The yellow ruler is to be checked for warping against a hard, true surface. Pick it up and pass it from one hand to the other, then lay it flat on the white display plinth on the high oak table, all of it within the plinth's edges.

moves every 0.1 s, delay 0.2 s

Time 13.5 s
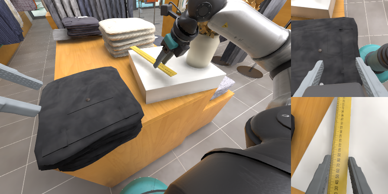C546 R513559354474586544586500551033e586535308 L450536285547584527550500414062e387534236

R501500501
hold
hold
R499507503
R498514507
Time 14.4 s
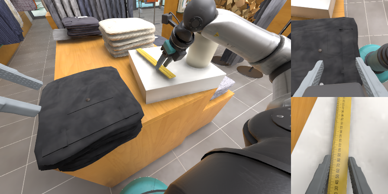C546 R514566358475586545588500548033e587537307 L450536285547584527550500414062e387534236

R500506500
R501506499499500499500
hold
hold
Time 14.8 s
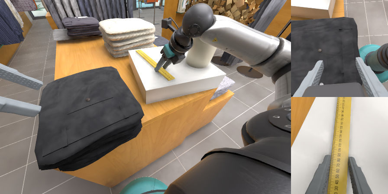C546 R513567359474585546588501548033e588537306 L450536285547584528550500414062e387534236

R500506499499500498531
hold
R500506499
hold
hold
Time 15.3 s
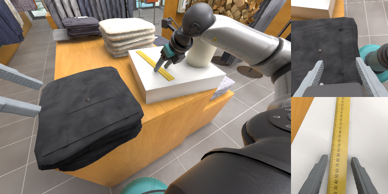C546 R514567359475585546588500548058e587537306 L450536285547584528550500414062e387534236

hold
R498504498
R499494497
R501481495
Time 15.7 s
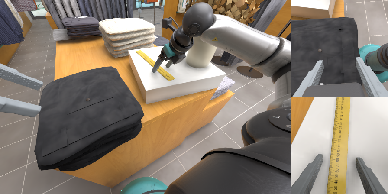C546 R514567359475585546588500548063e587537306 L450536285547584528550500414062e387534236

R506466490
R509460484
R509467484
R507478487
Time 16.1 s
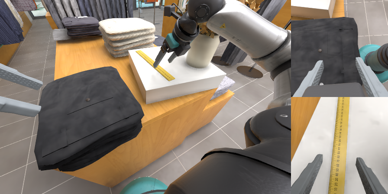C546 R516555354476586545588500548064e587534307 L450536285547584527550500414062e387534236

R504489493
hold
R500500500
hold
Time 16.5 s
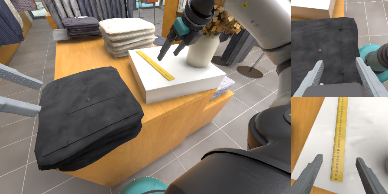C546 R518549351476586545588499548064e587532307 L450536285547584527550500414062e387534236

hold
hold
hold
hold
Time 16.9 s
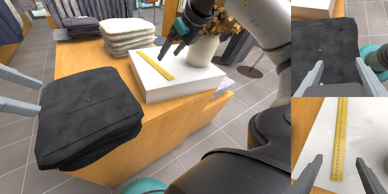C546 R518549351476586545588500548064e587532307 L450536285547584527550500414062e387534236

hold
hold
hold
hold
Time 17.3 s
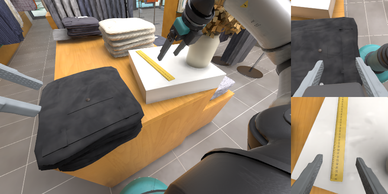C546 R518549351476586545588500548064e587532307 L450536285547584527550500414062e387534236

done
